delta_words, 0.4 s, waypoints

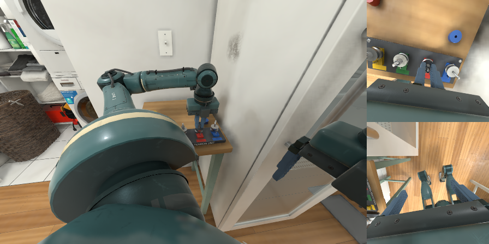R 205 211 72, 0 100 0, 43 0 -90, 110. L 68 314 412, -2 99 12, 99 0 14, 13. Base. Head 65 36. Camera 378, 0 59 81, 100 0 0

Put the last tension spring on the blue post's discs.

L up 1 open 15 B500500500 E500500
